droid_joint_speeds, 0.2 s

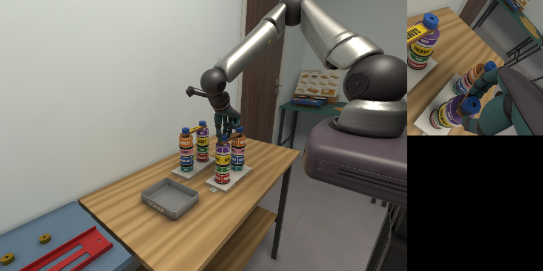R joints 32 56 61 114 96 -85 -26, 460 -12 1009, 0 0 -100, 14 -99 0, 39, tips 15 20 124, 23 74 126, 7 74 125, -10 41 66, -22 39 59. Torso joints 815. Base. Camera 61 599 1283, 59 -73 -35, -78 -63 0

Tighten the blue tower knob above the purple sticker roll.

[0.53, -0.26, 0.07, 0.65, -1.07, 0.94, -1.15, 0.60, 0.000, 0.000, 0.000, 0.000, 0.000, 0.000, 0.000, 0.000, 0.000, 0.000, 0.000, 0.000, 0.000, 0.000, 0.000, 0.000, 0.000, 0.000, 0.00]
